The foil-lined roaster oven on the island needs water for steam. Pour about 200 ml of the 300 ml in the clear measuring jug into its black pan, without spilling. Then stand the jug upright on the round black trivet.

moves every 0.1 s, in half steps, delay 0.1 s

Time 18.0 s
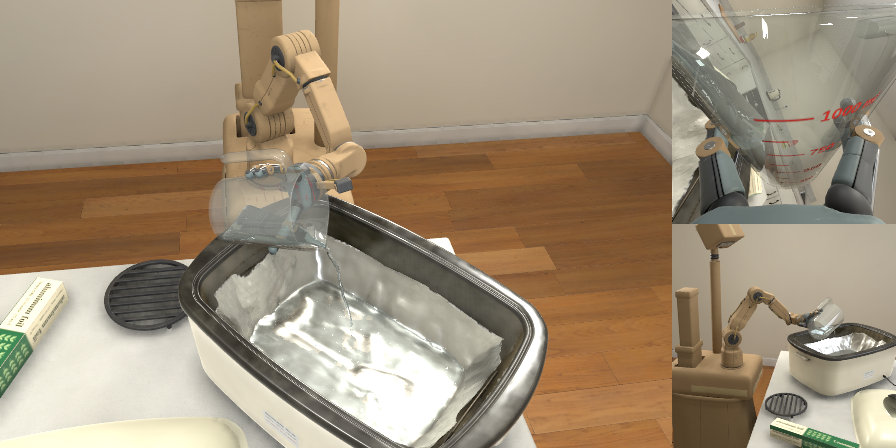C541 R478654432443487419473410533106t500437622i510562622m490559622e487631514

R497496499489500470500
R497496499488500468500m500466503
R497496499488500468500
R497494499486500469500
R496496502488500468500
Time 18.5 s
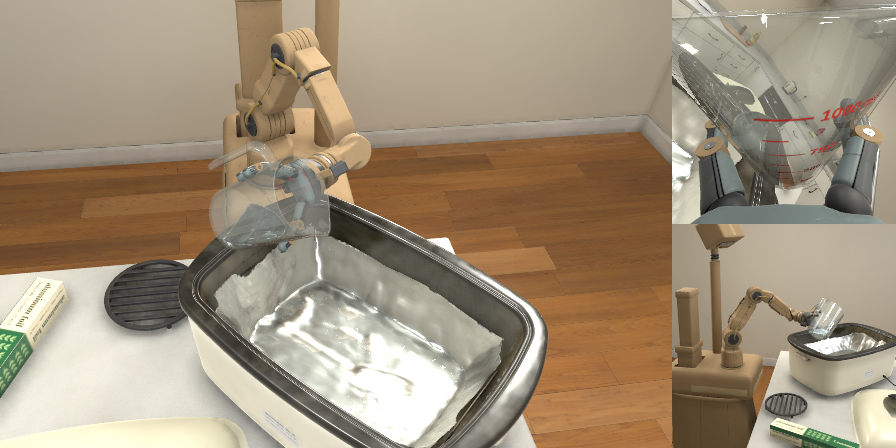C541 R478653432440495420448426543106t500438622i510562622m490559622e486630516

R493496503489498470500
R475498509490494469500
R459500516490490469500
R443500524493486470500
R430502530496484471500
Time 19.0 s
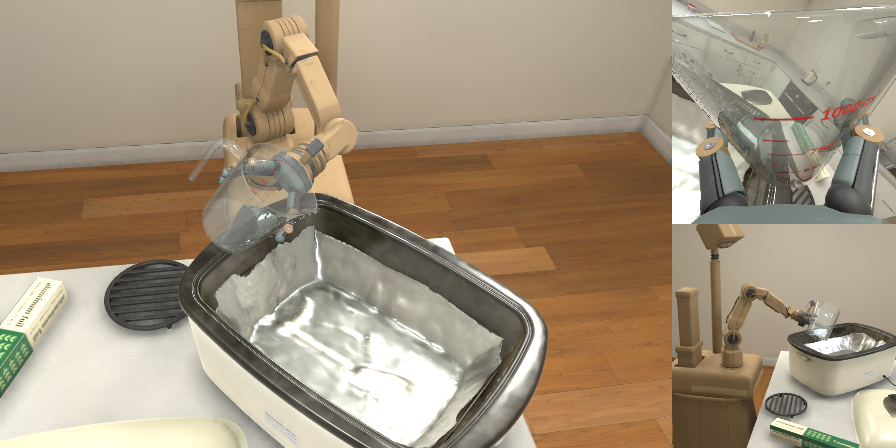C541 R469653436448505415425449542106t500438622i510562622m490559622e478625524

R424504532496482471500
R424504532497482473500
R424502532497482473500t500528506i500485504m500465503
R428502530495482474500
R437504526497484479500
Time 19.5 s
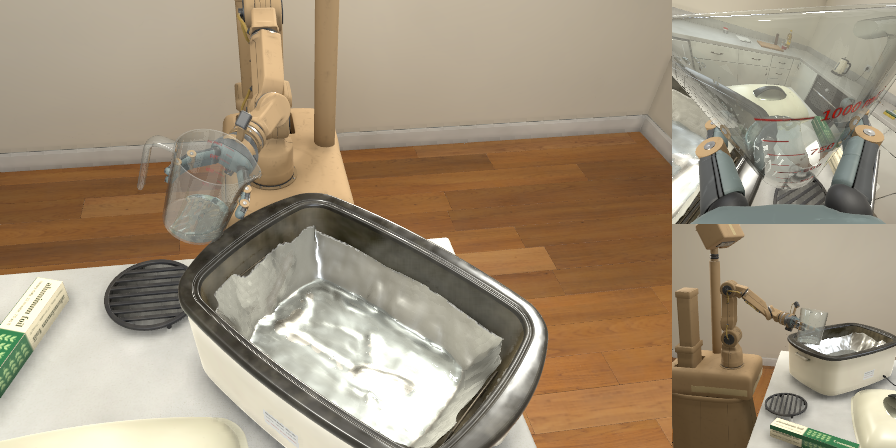C541 R449654445468512406408473528106t500438622i510562622m490559622e471623544

R445506523499488483500
R446504520497490484500
R442504522496488482500
R436508524499484478500
R436526524501482478500
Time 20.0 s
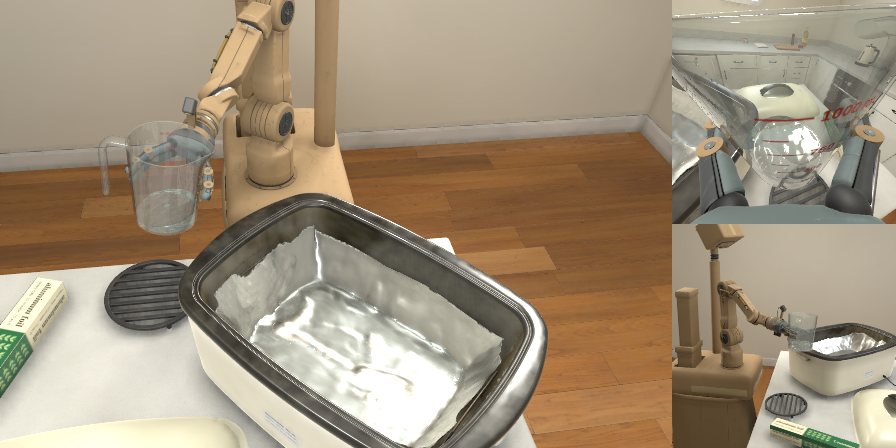C541 R436655451481514403402488517106t500438622i510562622m490559622e474623544

R439554525500480480500
R446574522500482485500
R461588516501484493500
R473594508499486498500
R476596506500486500500m500464503
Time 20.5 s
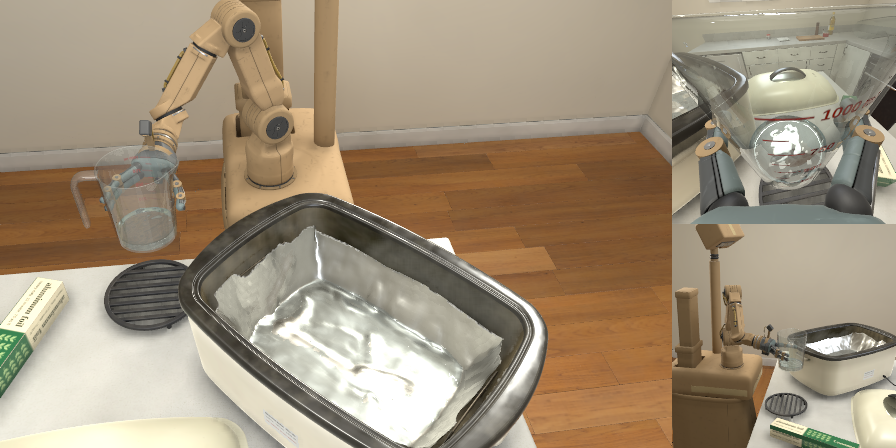C541 R424676456500515401400500500106t500438622i510562622m490559622e453627529

R477596508503488501500
R481594506503490501500
R486586504502492499500
R491574504502494499500
R495560502
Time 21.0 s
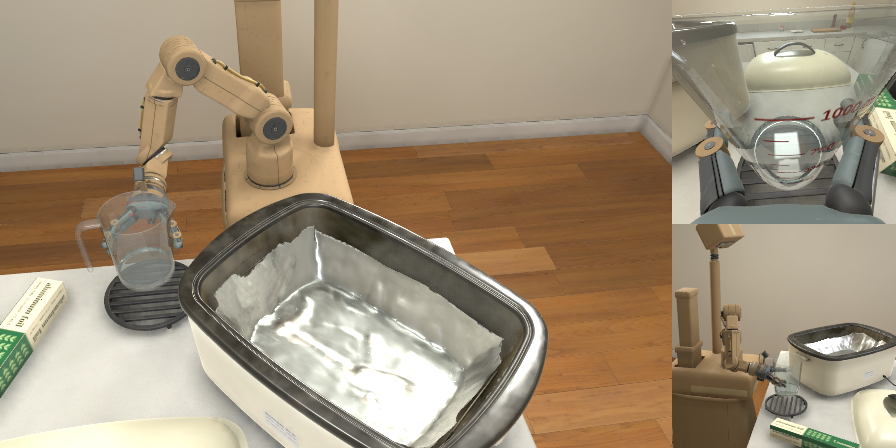C541 R419702458510515402401500490106t500438622i510562622m490559622e431643522

R497544499
R499526498
R502512499
hold
hold
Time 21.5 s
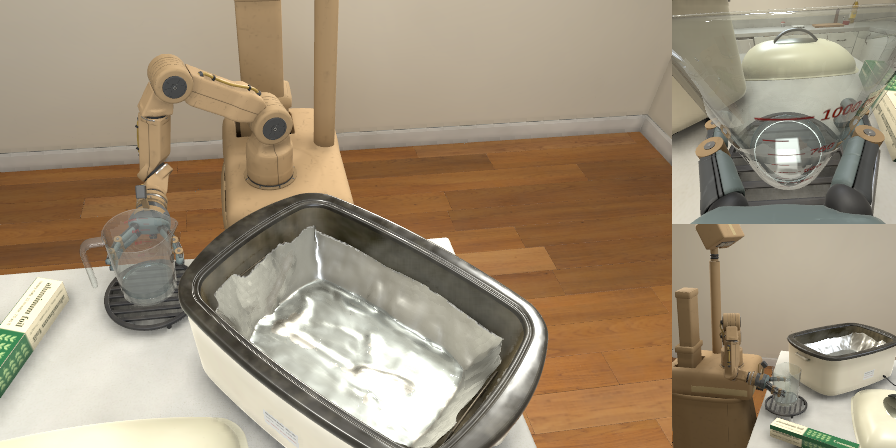C541 R419708458510515402400500490106t500438622i510562622m490559622e427648520

R499498498
hold
hold
hold
hold
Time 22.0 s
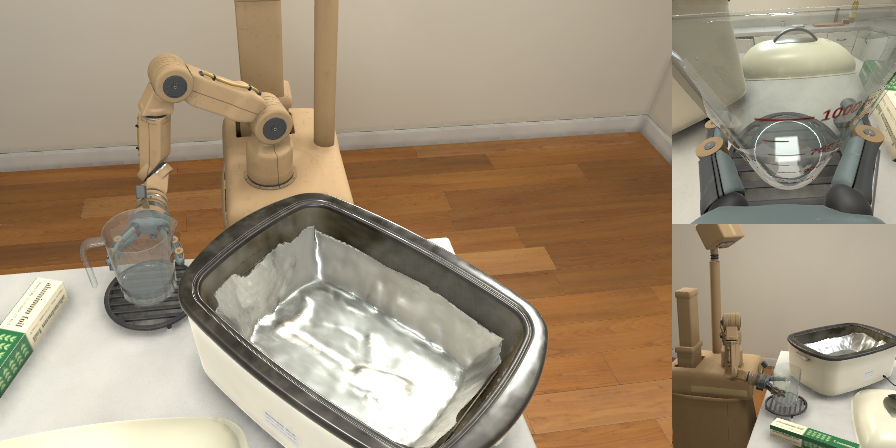C541 R419707458510516402400500490106t500438622i510562622m490559622e428648520

hold
Rt500527506i500486504m500463503
hold
hold
hold
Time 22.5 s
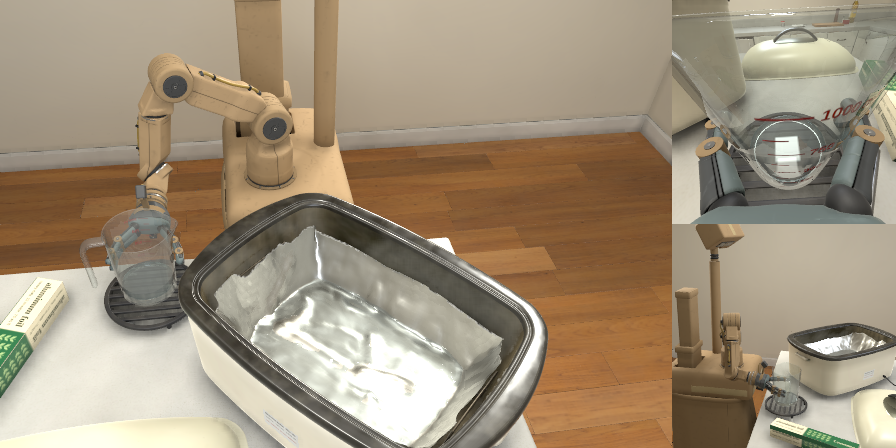C541 R419707458510516402400500490106t500438622i510562622m490559622e428647520

R500500500500498500500
hold
hold
hold
hold
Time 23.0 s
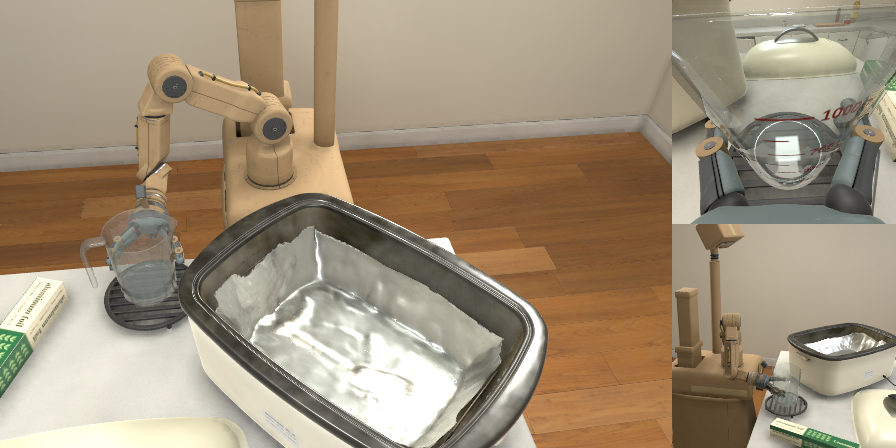C541 R419707458511515402401500489106t500438622i510562622m490559622e427648520

hold
hold
hold
hold
hold
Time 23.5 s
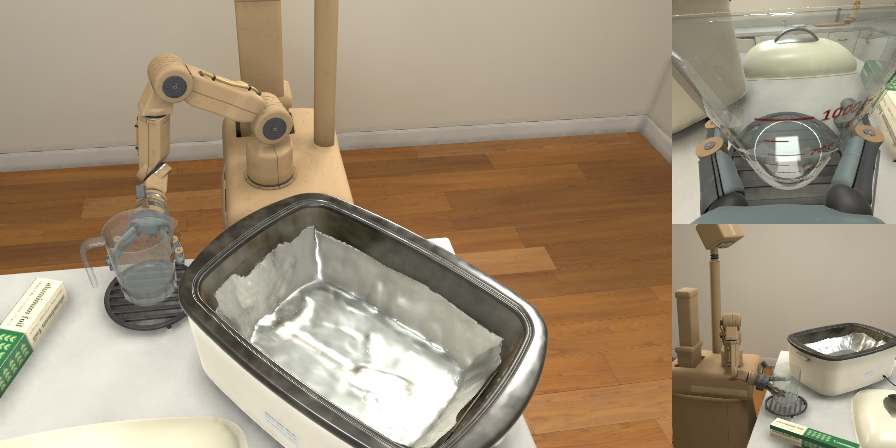C541 R419707458511515402401500489106t500438622i510562622m490559622e427648520

hold
hold
hold
hold
hold
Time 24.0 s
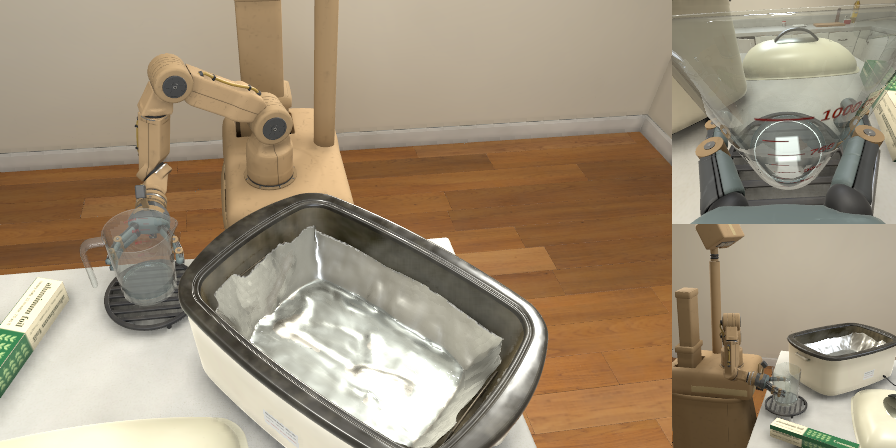C541 R419707458511515402401500489106t500438622i510562622m490559622e427648520

hold
hold
hold
R501500497
R501504497501500502500
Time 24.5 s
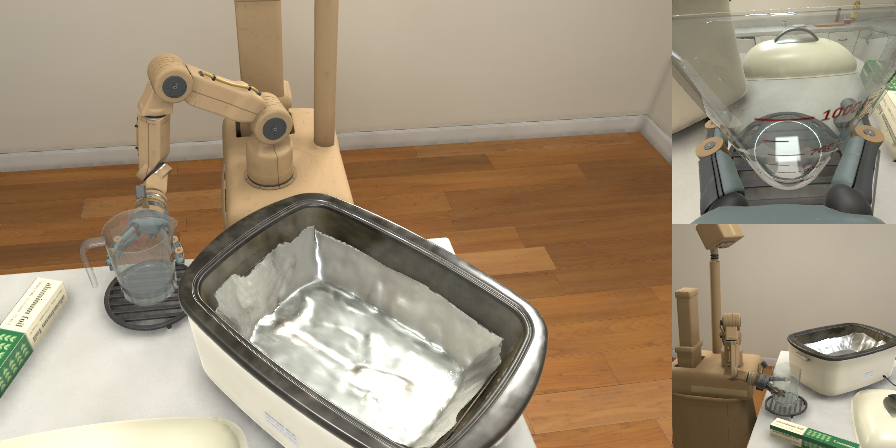C541 R419708458510516402401500489106t500438622i510562622m490559622e427648520

R501510497
R499510498
R499510498
R499510498t500526506i500487504
R501510497
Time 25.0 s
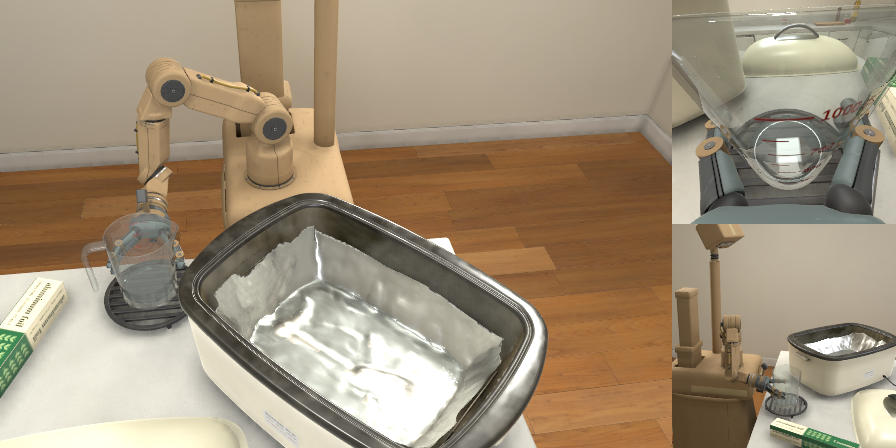C541 R419710458510516402401499489106t500438622i510562622m490559622e426650519

R501510497
R500498500
hold
hold
hold
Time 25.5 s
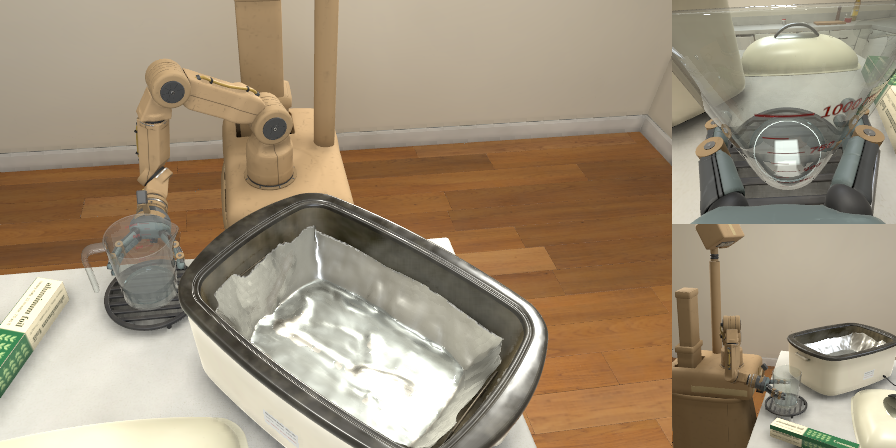C541 R419711458510516402401499489106t500438622i510562622m490559622e426650519

hold
hold
hold
R501500497t500517505i500492503m500476504
Rt500504502i500498501m500494502
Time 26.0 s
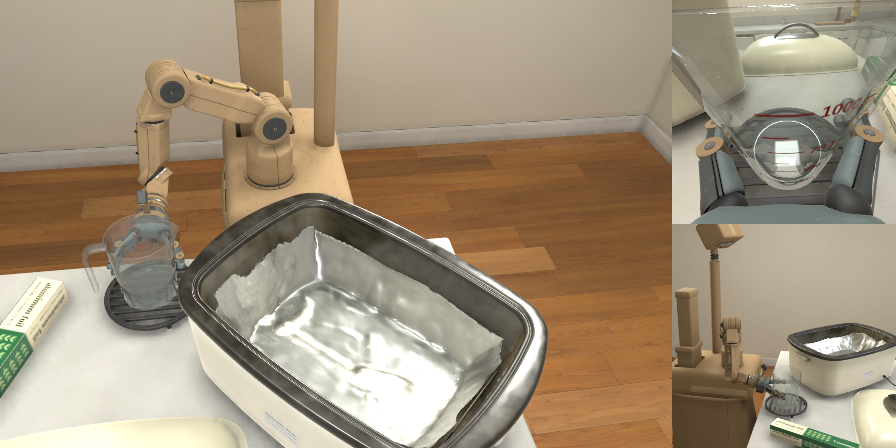C541 R419711458510516402401499489106t500437622i510563622m490559622e426650519

Rt500499500i500501500m500501500
Rt500499500i500501500m500501500
Rt500499500i500501500m500501500
Rt500499500i500501500m500501501
Rt500496497i500505498m500508498
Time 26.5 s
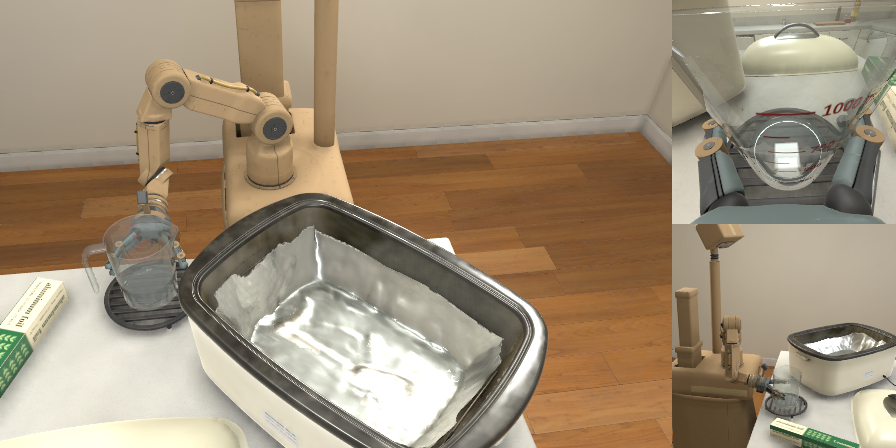C541 R419710458510516402401499489106t500433620i510567621m490564622e426650519

Rt500490493i500510495m500513494
Rt500486490i500513492m500513492
Rt500492494i500508494m500508494
Rt500497498i500503497
hold
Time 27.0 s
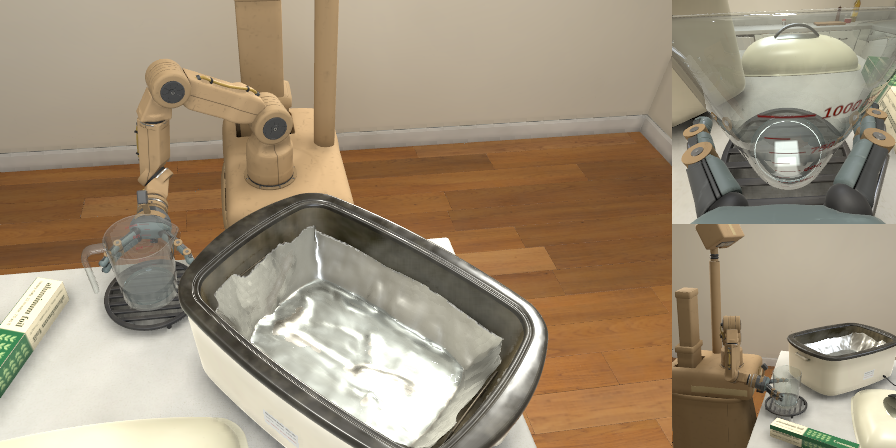C541 R419710458510516402401499489106t500421612i510577614m490577614e426650519

hold
hold
hold
hold
R499498503
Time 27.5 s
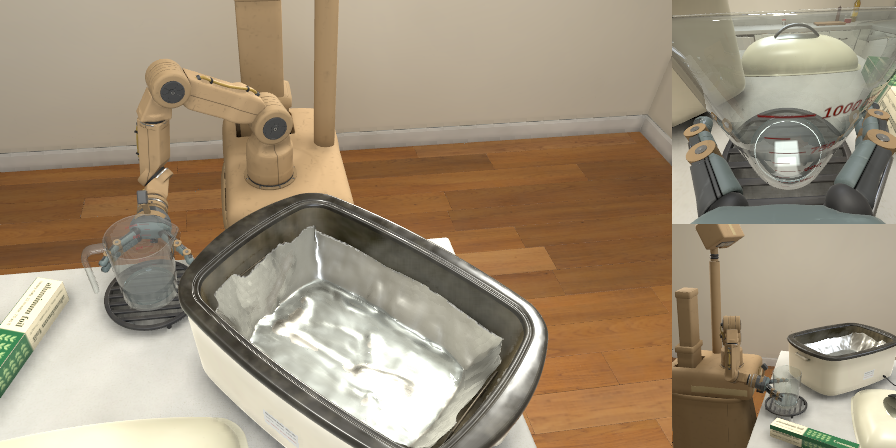C541 R419710458510516402401499489106t500422613i510577614m490577614e426650519

R499494512
R497490523
R495482537
R495470548
R494456555
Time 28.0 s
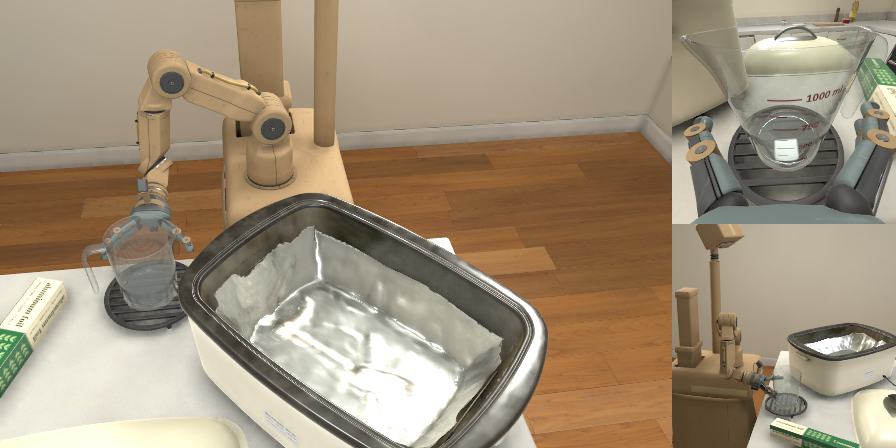C541 R418705468510516402401499490106t500422613i510577614m490577614e427646526

R495444557500498500500
R495440553
R495446542
R497456532
R499468522
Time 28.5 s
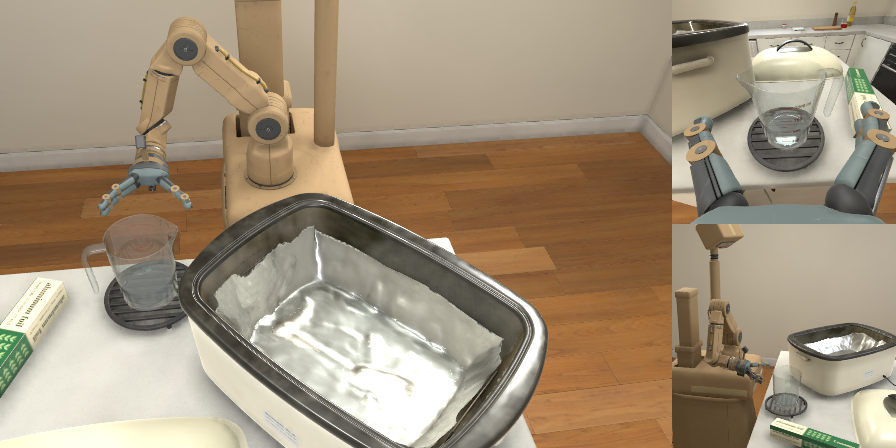C541 R417691480511516402401499489106t500422613i510577614m490577614e436635537

R500484509
hold
hold
hold
hold
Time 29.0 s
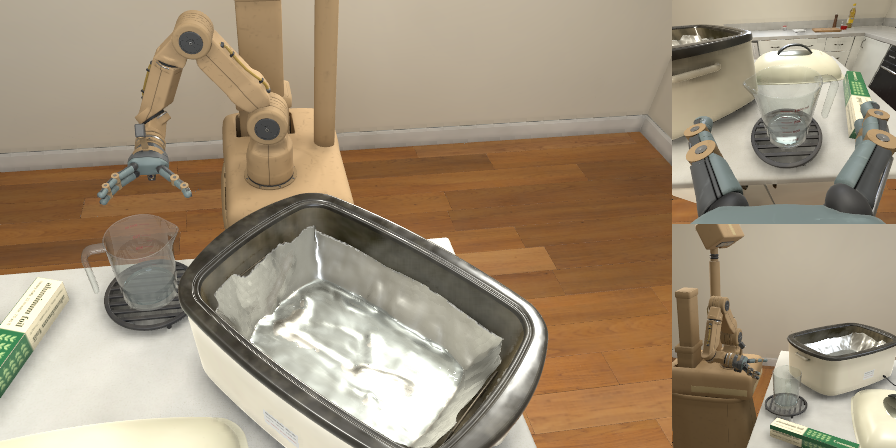C541 R417689482511516402401499489106t500422613i510577614m490577614e437634538

hold
hold
R500500496
hold
hold
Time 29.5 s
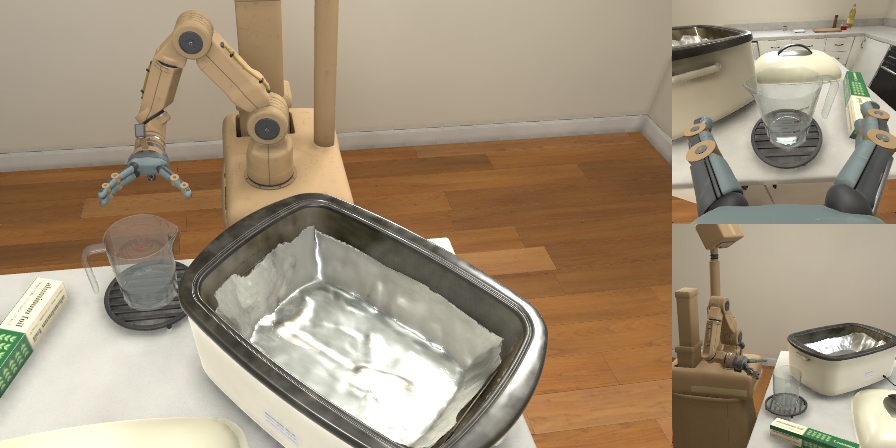C541 R417689481511516402401499489106t500422613i510577614m490577614e437634538

hold
hold
hold
hold
hold
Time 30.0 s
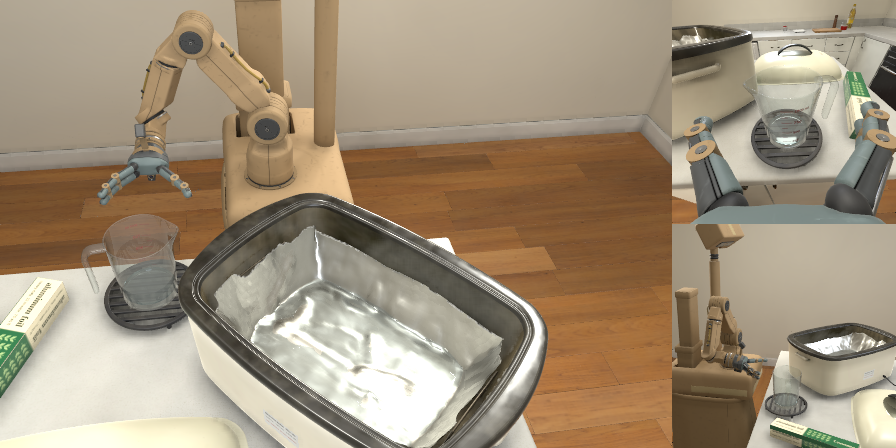C541 R417689481511516402401499489106t500422613i510577614m490577614e437634538

hold
hold
hold
hold
hold
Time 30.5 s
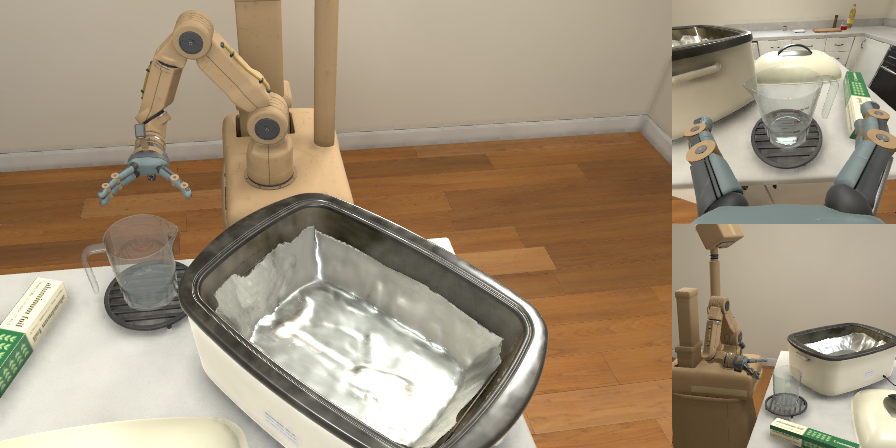C541 R417689481511516402401499489106t500422613i510577614m490577614e437634538

hold
hold
hold
hold
